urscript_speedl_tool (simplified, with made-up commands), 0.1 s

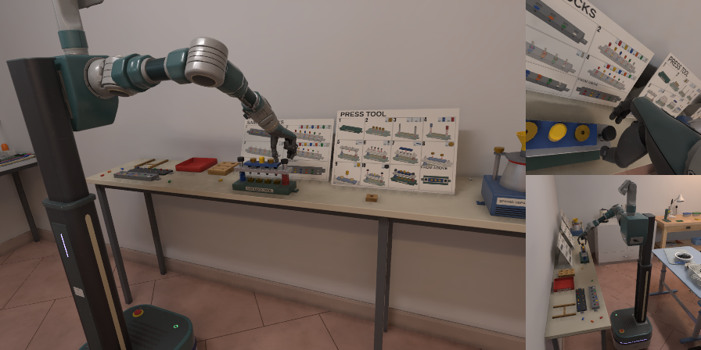R 52 321 1171, 0 100 -1, 80 0 60, 50, tips 15 15 124, 23 80 125, 6 80 125, -10 42 59, -22 40 54. Base. Camera 457, -2 31 95, 100 8 0

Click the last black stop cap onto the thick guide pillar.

speedl(in_tool([0.012, -0.043, -0.188, 0.02, 0.01, -0.17]), a=5)
rq_move(68)
set_thumb([0.000, 0.000, 0.000])
set_index([0.002, -0.012, 0.000])
set_middle([0.000, 0.000, 0.000])
set_ring([0.000, 0.000, 0.000])
set_little([0.000, 0.000, 0.000])
set_base([0.000, 0.000, 0.00])
